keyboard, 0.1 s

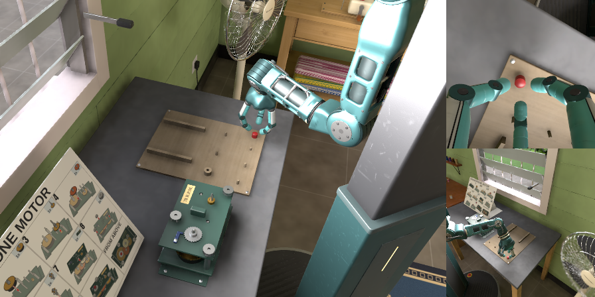R 179 846 974, 0 100 0, -32 0 -95, 32, tips 0 -24 152, 21 12 153, -21 12 153. Base. Camera 892, 6 70 71, 100 -9 0

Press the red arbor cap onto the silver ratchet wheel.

> f5
